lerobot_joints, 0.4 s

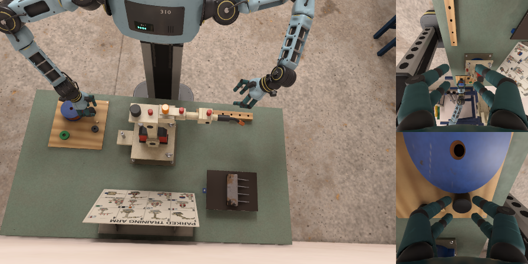R joints 56 74 -117 106 -113 29 40, 269 -322 41, 0 21 -98, -100 -1 0, 36, tips 19 -26 131, 19 26 131, -19 26 131, -19 -26 131. L joints 45 117 -70 127 -52 60 -5, 276 352 320, 0 -50 -86, 100 0 0, 44, tips 18 31 131, 19 -30 131, -19 -31 131, -19 30 131. Torso joints 812. Base. Camera 797 96 1325, -33 9 -94, -5 99 11
{"right_j1.pos": 56.1, "right_j2.pos": 74.3, "right_j3.pos": -117.4, "right_j4.pos": 105.6, "right_j5.pos": -112.8, "right_j6.pos": 29.4, "right_j7.pos": 39.5, "right_grip.pos": 32, "right_thumb_x.pos": 18.5, "right_thumb_y.pos": -26.0, "right_thumb_z.pos": 130.9, "right_index_x.pos": 18.6, "right_index_y.pos": 25.8, "right_index_z.pos": 131.0, "right_middle_x.pos": -18.6, "right_middle_y.pos": 26.0, "right_middle_z.pos": 131.3, "right_ring_x.pos": -18.6, "right_ring_y.pos": -26.2, "right_ring_z.pos": 130.7, "left_j1.pos": 45.3, "left_j2.pos": 117.3, "left_j3.pos": -69.7, "left_j4.pos": 126.7, "left_j5.pos": -51.9, "left_j6.pos": 60.2, "left_j7.pos": -5.1, "left_grip.pos": 40, "left_thumb_x.pos": 18.4, "left_thumb_y.pos": 30.6, "left_thumb_z.pos": 130.8, "left_index_x.pos": 18.6, "left_index_y.pos": -30.0, "left_index_z.pos": 130.8, "left_middle_x.pos": -18.6, "left_middle_y.pos": -30.5, "left_middle_z.pos": 130.5, "left_ring_x.pos": -18.6, "left_ring_y.pos": 30.1, "left_ring_z.pos": 130.6, "t1.pos": 812.0, "forward.pos": 0.0, "left.pos": 0.0, "turn_left.pos": 0.0}

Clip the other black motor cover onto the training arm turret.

{"right_j1.pos": 54.4, "right_j2.pos": 71.8, "right_j3.pos": -117.5, "right_j4.pos": 102.5, "right_j5.pos": -112.7, "right_j6.pos": 27.5, "right_j7.pos": 39.8, "right_grip.pos": 18, "right_thumb_x.pos": 18.5, "right_thumb_y.pos": -18.1, "right_thumb_z.pos": 130.9, "right_index_x.pos": 18.6, "right_index_y.pos": 17.2, "right_index_z.pos": 131.0, "right_middle_x.pos": -18.6, "right_middle_y.pos": 15.7, "right_middle_z.pos": 131.3, "right_ring_x.pos": -18.6, "right_ring_y.pos": -19.3, "right_ring_z.pos": 130.7, "left_j1.pos": 45.3, "left_j2.pos": 117.3, "left_j3.pos": -69.7, "left_j4.pos": 126.7, "left_j5.pos": -51.9, "left_j6.pos": 60.2, "left_j7.pos": -5.1, "left_grip.pos": 40, "left_thumb_x.pos": 18.4, "left_thumb_y.pos": 30.4, "left_thumb_z.pos": 130.7, "left_index_x.pos": 18.6, "left_index_y.pos": -30.4, "left_index_z.pos": 130.8, "left_middle_x.pos": -18.6, "left_middle_y.pos": -30.8, "left_middle_z.pos": 130.6, "left_ring_x.pos": -18.6, "left_ring_y.pos": 30.4, "left_ring_z.pos": 130.6, "t1.pos": 812.1, "forward.pos": -0.1, "left.pos": 0.0, "turn_left.pos": 0.0}
